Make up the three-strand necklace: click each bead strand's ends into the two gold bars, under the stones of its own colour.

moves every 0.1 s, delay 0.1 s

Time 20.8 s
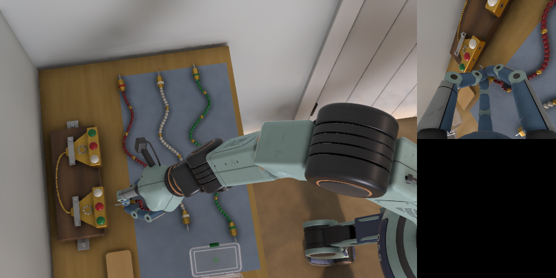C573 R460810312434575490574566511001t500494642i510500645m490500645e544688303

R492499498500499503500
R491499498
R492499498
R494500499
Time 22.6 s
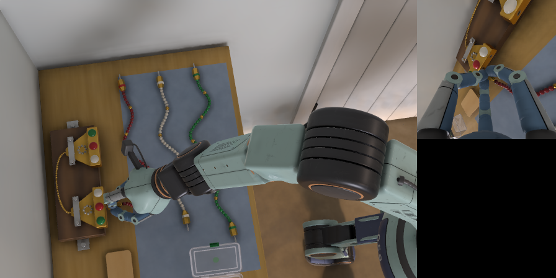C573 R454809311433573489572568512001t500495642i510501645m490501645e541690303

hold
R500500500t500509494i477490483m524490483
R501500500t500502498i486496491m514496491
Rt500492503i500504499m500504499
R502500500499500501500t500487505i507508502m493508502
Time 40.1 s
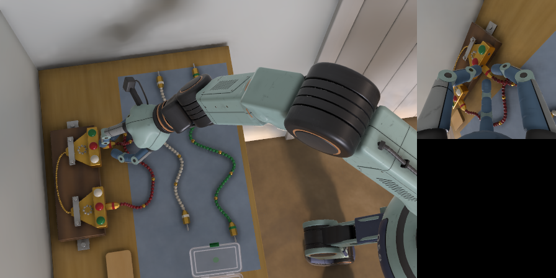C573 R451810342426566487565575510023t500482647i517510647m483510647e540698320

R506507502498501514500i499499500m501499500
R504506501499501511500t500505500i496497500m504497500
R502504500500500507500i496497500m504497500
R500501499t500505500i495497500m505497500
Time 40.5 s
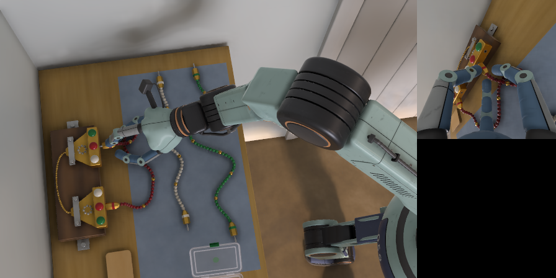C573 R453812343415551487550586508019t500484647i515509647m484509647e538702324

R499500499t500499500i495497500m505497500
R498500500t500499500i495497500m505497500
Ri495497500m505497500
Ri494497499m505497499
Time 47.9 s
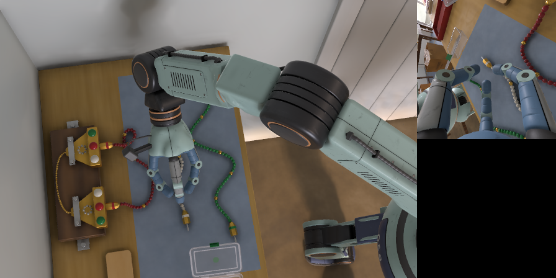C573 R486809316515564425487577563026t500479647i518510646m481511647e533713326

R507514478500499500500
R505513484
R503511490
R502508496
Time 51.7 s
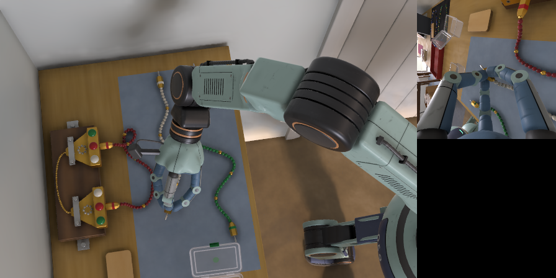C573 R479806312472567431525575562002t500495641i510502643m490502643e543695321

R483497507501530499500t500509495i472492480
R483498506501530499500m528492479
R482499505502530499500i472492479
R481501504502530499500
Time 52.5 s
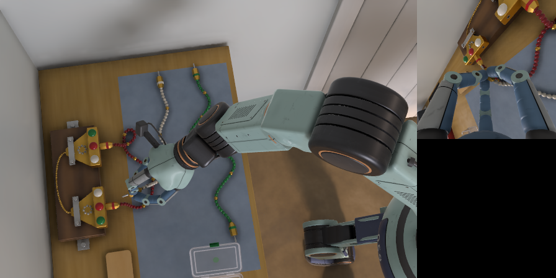C573 R462806318432571479568571520001t500495641i510502643m490502643e545687308

R488508500501509500500
R489508499
R493505499t500507496i471492478
hold
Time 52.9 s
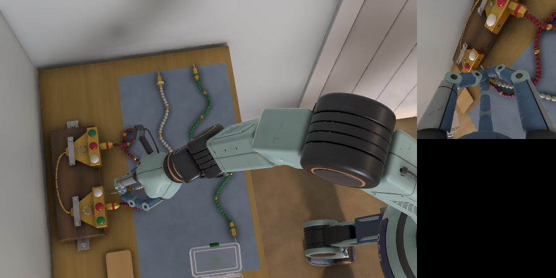C573 R457809318431571488570571513001t500495641i510502643m490502643e543690307

hold
R498499502500501501500
R497499503500502502500
R497500501m530492477
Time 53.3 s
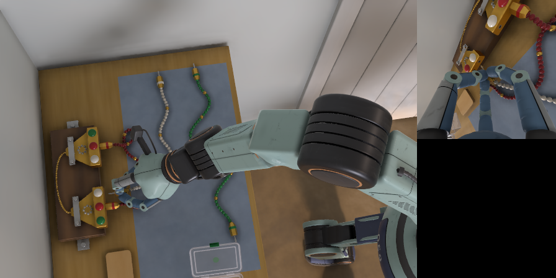C573 R456809318430570489569571512002t500495641i510502643m490502643e542690307

R496500499t500506496
R496500499
R496500500
R495500500t500506497i471492477
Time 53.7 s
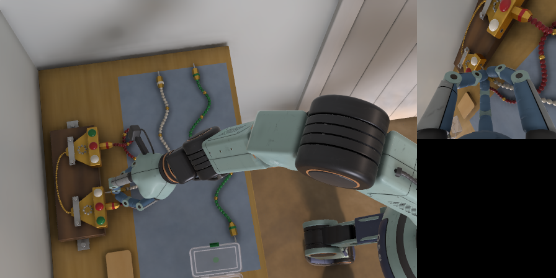C573 R455809318429570489569572511002t500495641i510502643m490502643e541691307

R495500499
R494499499t500513491i474489481m526489481
R493499499t500514491
Ri474488481
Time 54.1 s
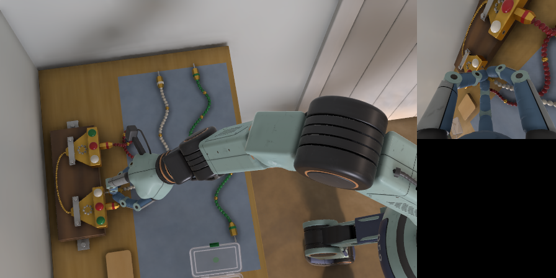C573 R453809318429570489569571512001t500496641i510503643m490503644e541692307

Rm527488480
Ri473488480
hold
hold
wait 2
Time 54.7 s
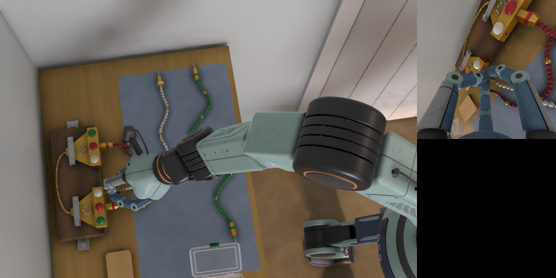C573 R453809318429570489569572512000t500497640i510503644m490503644e541692307

hold
R498500500
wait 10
Rt500511493
hold
hold
Rm528487479
hold
hold
hold
hold
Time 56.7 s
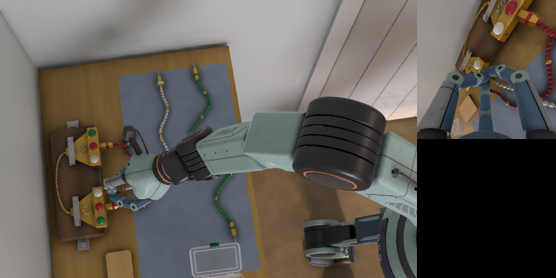C573 R452809318429570489569572512000t500498640i511503644m490502645e541692307

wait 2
R499500500t500511493
R500500500t500507496i477490485m523490484
R501500500t500495502i491498495m509498495
Rt500485506i503505501m497506501
R504501500499500502500t500484506i506507502m494508502
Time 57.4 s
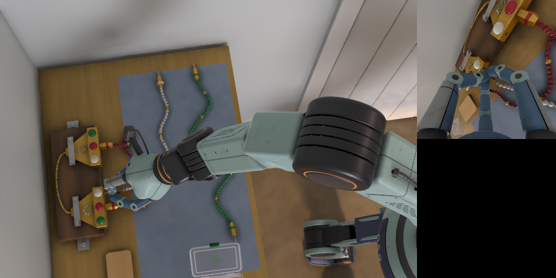C573 R453809318429570489569572511001t500496641i511503644m489502645e541692307

R507502501498500506500i507508502m493509502
R509505501498500510500i506506502m493508502
R510507501498500514500i502502501m493508502
R508508501499500513500m493509503
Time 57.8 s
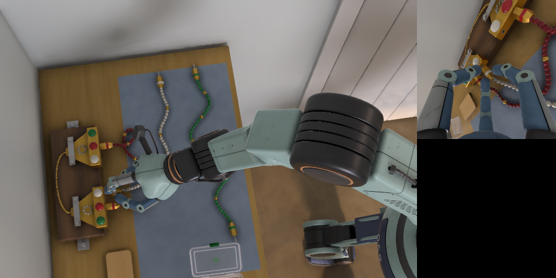C573 R456810318420558487558581509020t500481647i517511647m486505644e539694309

R505508501499501510500t500506500i496497500m499505503
R502506499499500506500i495497500m500502503
R500503499t500506500i495497500m503497501
R499500500t500500499i495497500m505496500
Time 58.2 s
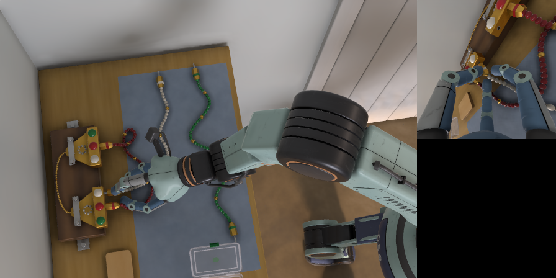C573 R457812318415550486550587508016t500486647i513508647m485509647e537698311

R499500500t500499499i495497499m506496499
R498500500i495497499m506496499
Ri495497499m505496499
R498500499m501499500
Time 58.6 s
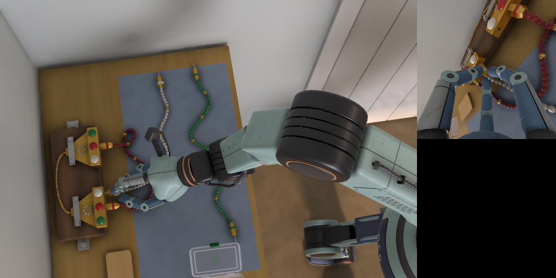C573 R457812318415550486550586508010t500485646i510506647m490506647e537698311

R497500499i495497499
R494499499t500507497i489494494m511493494
R491499499t500522488i472483477m530483477
R490499498t500533476i461476456m541476456
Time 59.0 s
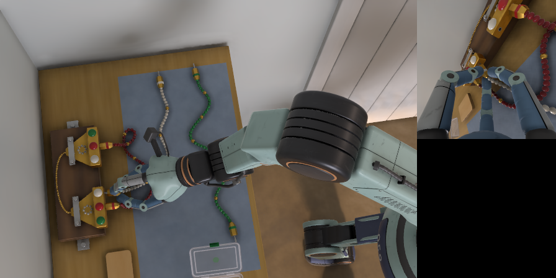C573 R456812318415550486550586508007t500488645i508506647m490506647e536698311

R488499498t500534472i458475449m543474449
R485499498t500532474i459475450m543474450
R483499497i459475451
Rt500529477
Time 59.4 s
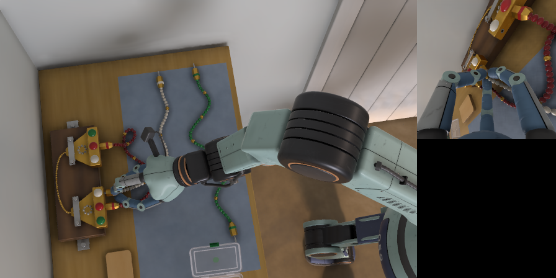C573 R454811318415551486550586508003t500493641i508507646m491507646e536699310

Rt500528479
hold
R487501497
hold
R488501497
R491502498
R495503498
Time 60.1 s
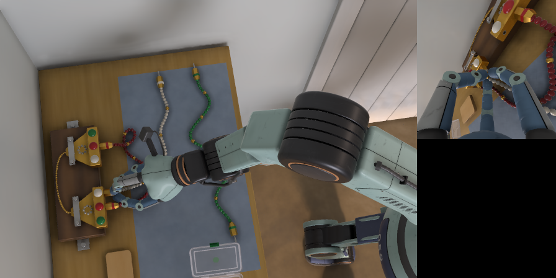C573 R454811318415550486550586508003t500493641i508507646m491507647e536698311

R499503499
R502503499500501500500
R502503499
hold
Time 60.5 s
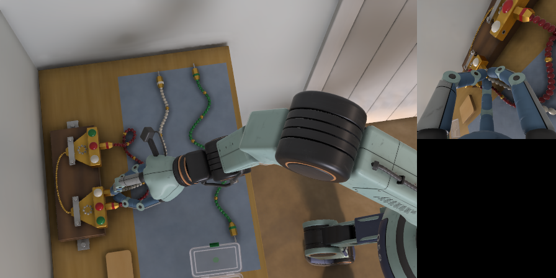C573 R455811318414549486549587508003t500492642i508505646m491506647e536699311

R501503499
hold
Ri459476451m542475451
Rt500521486i467481467m534480467
R500503499t500503498i489493490m512493490
Rt500489504i507504499m493503499
R499502499t500487504i510506500m490505500
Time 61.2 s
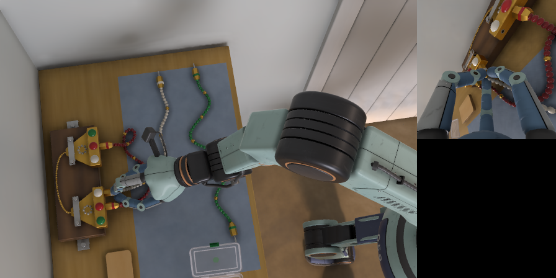C573 R455811318414549486549587508005t500490643i509505646m491506646e536699311

Rt500486505i511507501m489506501
R500500500i507505501m489505502
R505496501500501499500t500499501i502501501m491503502
R510490503499502498500t500502499
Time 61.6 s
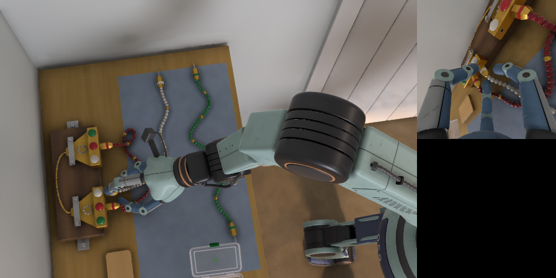C573 R455811318415550487550586507031t500476648i519511646m480513647e537698311

R515485509495505494500i499499500
R517482515490508488500
R516485518488511484500m502497500
R512490519489514482500m504498499
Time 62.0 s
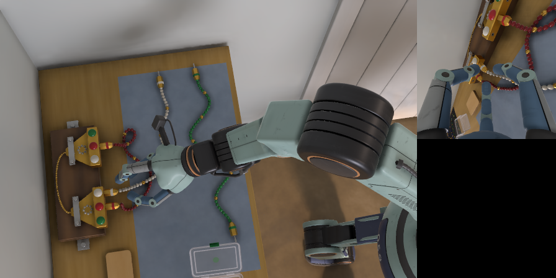C573 R462805323420559489560580494030t500479646i519510647m477513647e543691310

R509493521491518481500m504498499
R510494524494522482500m503499499
R510495526498526485500
R510497528501529487500
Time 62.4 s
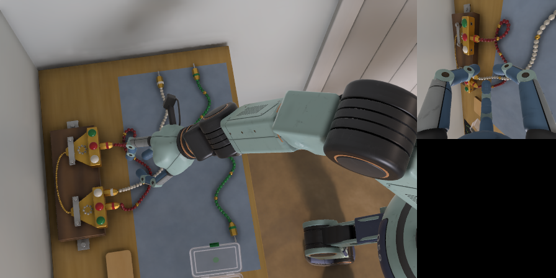C573 R467803335439579505572558462027t500479646i519510646m481511646e551682308

R509499529503530489500m501500500
R509501530505530491500
R509503530506531492500
R507503529508530494500
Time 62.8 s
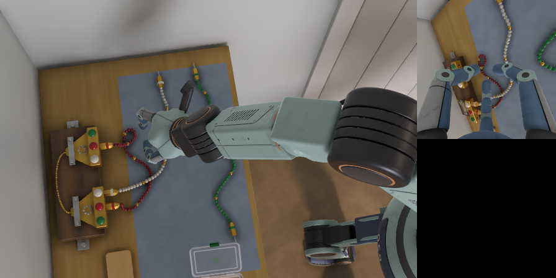C573 R472803349460585534556552436027t500479646i519510646m482511646e549683305

R506505529511530497500
R506508528513529500500
R504509523515524503500
R502510518516520505500
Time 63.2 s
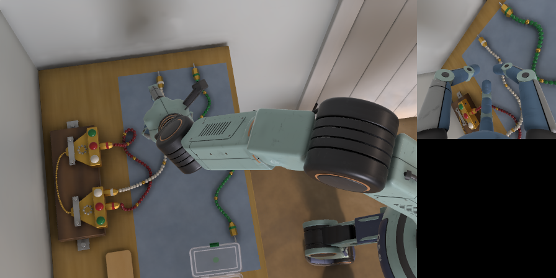C573 R475804361478578558530562428026t500479646i519510646m482511646e544688305

R501510512514514505500
R500508506510508504500
R500505502506504503500
hold
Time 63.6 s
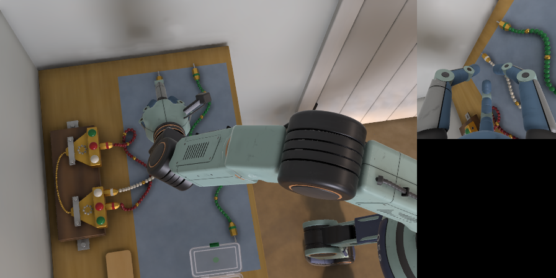C573 R475807366485565575513576436026t500479646i519510646m482511646e536697304

hold
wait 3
R501501500
hold
hold
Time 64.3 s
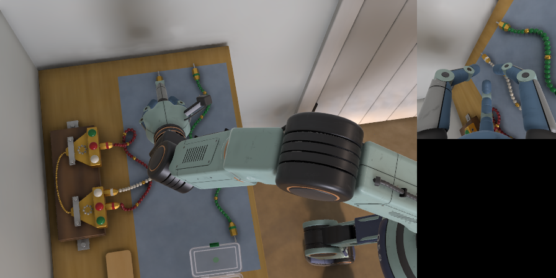C573 R475808366485564575512577437026t500479646i519510646m482511646e535698304

hold
R499504507
R497508515
R495511523
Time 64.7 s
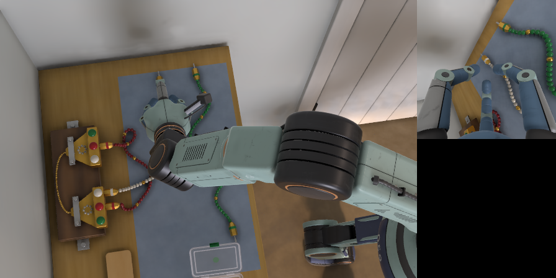C573 R475809368485564575512577437026t500479646i519510646m482511646e535698304

R495512525
R496511520
R498510511
R499508505
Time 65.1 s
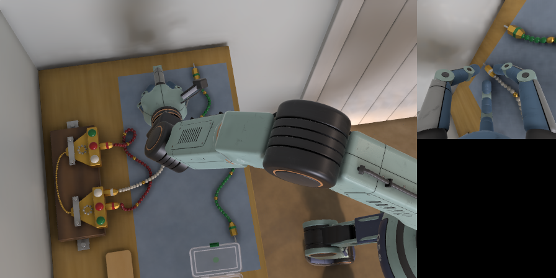C573 R473814378485564575512577437026t500479646i519510646m482511646e532704310

R500507502
hold
R500503501t500505501i495499501m504499501
R500503501t500504500i497501500m502500500
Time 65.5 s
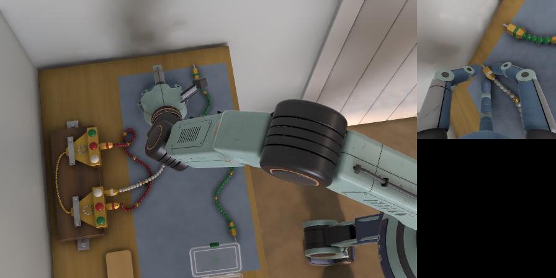C573 R473816378485564575512577437023t500480647i518508646m483508646e531706311

R500504501t500510495i487495494m512495494
R500505500t500519490i477489486m524488486
R499505500t500523487i472486480m529485480
R499503500t500516491m526489482
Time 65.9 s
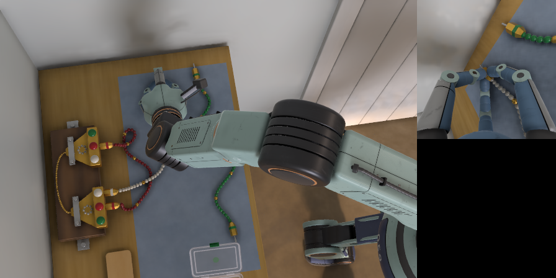C573 R473817379485564575512577437003t500493641i511501643m490501643e531707311

R500504500
Rt500513492
hold
Rm525492482
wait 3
R500502501i474492482
R500501501
R500498500
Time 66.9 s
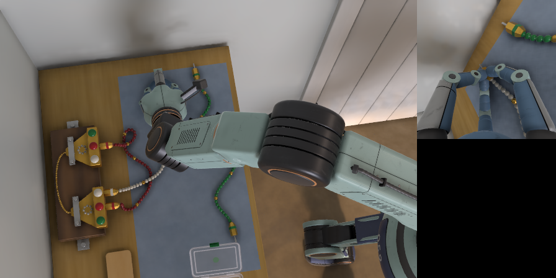C573 R473817379485564575512577437002t500493641i511501643m490501643e531707311

R500495500
R500490500t500511493m526491481
R500487500
R500491500
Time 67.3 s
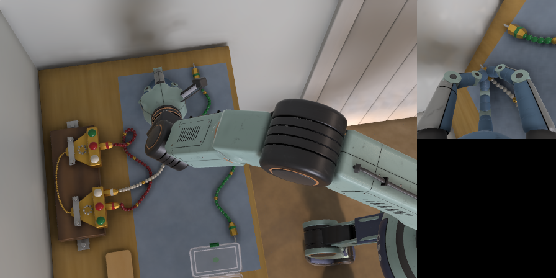C573 R473815379485564575512577437002t500495641i511502643m490502643e532705311

hold
Rt500510494i473491481m527492481
hold
R500499499499499499500
R498494494496495498500i473491480m527492480
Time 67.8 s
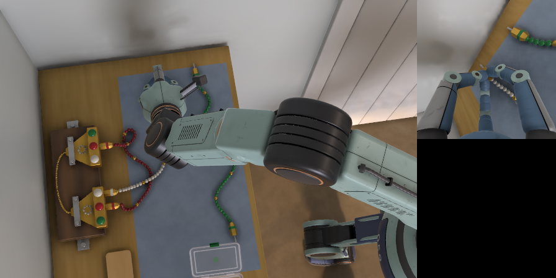C573 R473813379485564575513577437001t500495641i511502643m490502643e533703311

R497488489493489496500
R495487483491482493500t500509494
R494488479489477492500
R493490477490473494500
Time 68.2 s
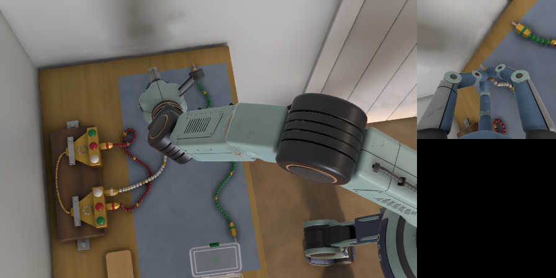C573 R472809374478572566528569434001t500495641i510502643m490502643e537697310

R493492475491471496500i472491480m528492480
R493494474493471497500
R493495474495470499500t500509495
R492496473496469500500
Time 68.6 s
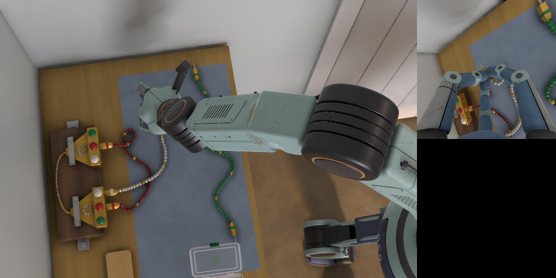C573 R467805361459582540563558447001t500495641i510502643m490502643e546687310

R492499472496470502500
R491501473497470504500i472491479m528492479
R489502474499470506500t500508495
R488503475500470509500
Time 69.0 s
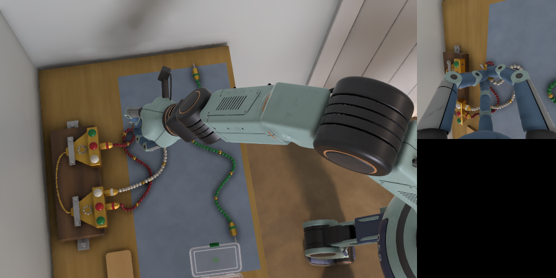C573 R463805348443581514578558478001t500495641i510502643m490502643e547686312

R488506476500472510500
R489507482501478509500i471491479m529492479
R490508487501485508500
R491510491501491505500t500507495i471491478
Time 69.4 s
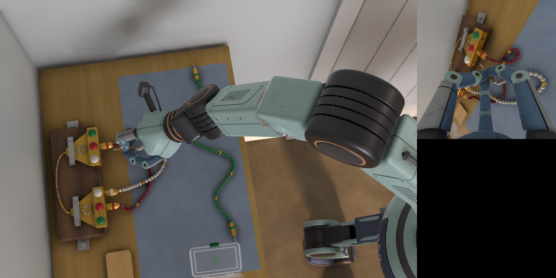C573 R458807338432573492573568508001t500495641i510502643m490502643e544691315

R491509494500496502500
R494506497t500507496
Rm529493478
hold
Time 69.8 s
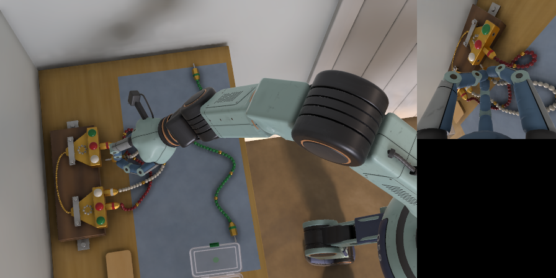C573 R455810335430571488570571512001t500495641i510502643m490502643e542694316

hold
R498499501
R497498502500500499500t500506496
R496499501i470491477
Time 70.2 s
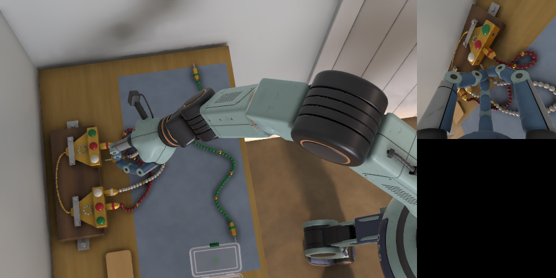C573 R455809336430571488570571512001t500495641i510502643m490502643e542694316

R496500500
R496500499m530493478
R496500499t500506497
R496500499
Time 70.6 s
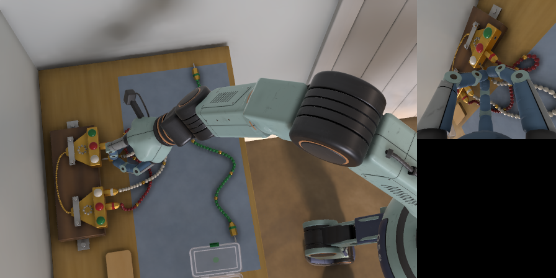C573 R453809336431571488571570512001t500495641i510502643m490502643e541694316

R495500500
R494500499
R494500499t500505497
Rt500511492i475489481m525489481
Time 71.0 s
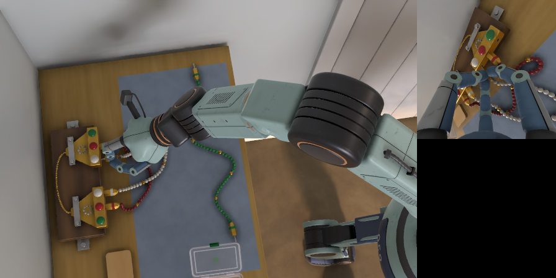C573 R451809335431572488571570512001t500495641i510503643m490503644e540695316

Rt500513492i473488481m526488481
hold
hold
R499500500t500510494i476489483m524489483
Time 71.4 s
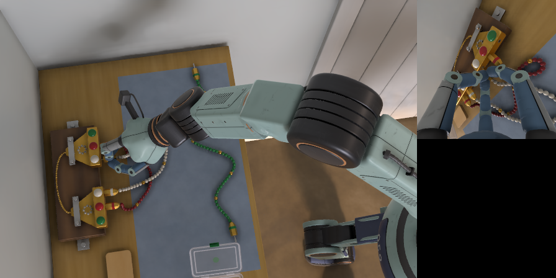C573 R451809335431572488571570512001t500496641i510503644m490503644e540695316

R500500500t500500499i487496492m513496492
R501500500t500489504i501504500m499504500
R502500500500500501500t500485505i506507502m494507502
R504501500499500503500i507508503m493508503
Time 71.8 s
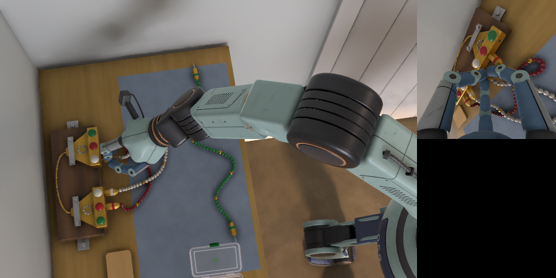C573 R451809335431571488570570512010t500487644i512505644m488505644e540695316

R506503501499500507500i507507503m493507503
R508505501498500512500t500498501i506506502m497502501
R508507502498501515500i505506502
R506508502498501514500i505506502m501499500
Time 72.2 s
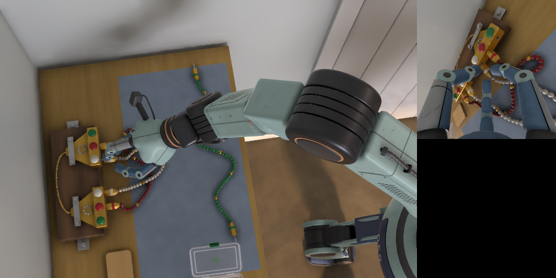C573 R454811335420559487558581510023t500481646i517510646m483510647e539698318

R504507502498501511500t500505500i499500501m504497500
R502504501499501506500i496497500
R500501500t500505500i495496499m505497500
R499500499t500499500i495496499m505497500
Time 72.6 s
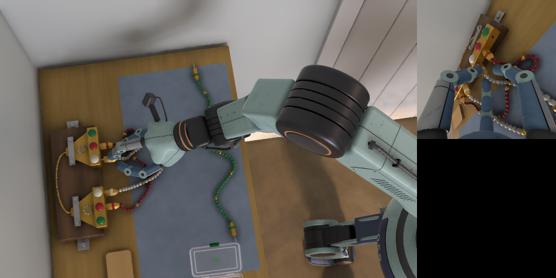C573 R455812336415550487550586508017t500485647i515510647m486508647e538701321

R498500499i495496500m505498500
Ri496497500m505497500
Ri496497500m505497500
R499500500i495497500m505497500
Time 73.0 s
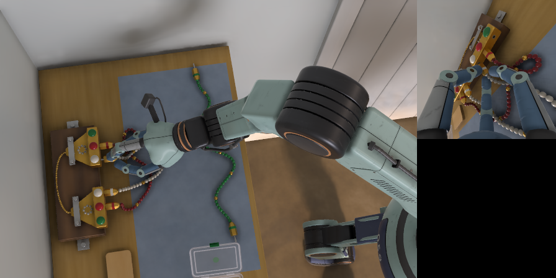C573 R454812336415550487550586507011t500483647i511506647m491505647e538701321

R497500500i495497500m506497499
R495500499i496498499m503499499
R492499499t500516493i479488486m522488485
R491499499t500530482i464479466m537479465
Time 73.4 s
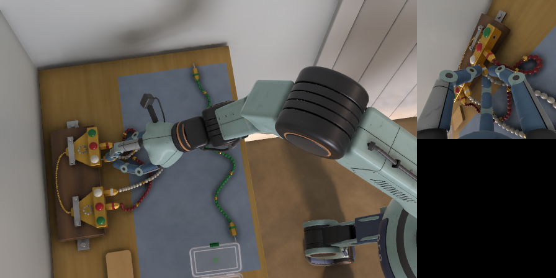C573 R453812335415551487550586507008t500484646i510506648m493505648e537702320

R490498498t500538471i456475447m544474446
R488499498
R486499498t500534473i457474448
R485500498t500531476
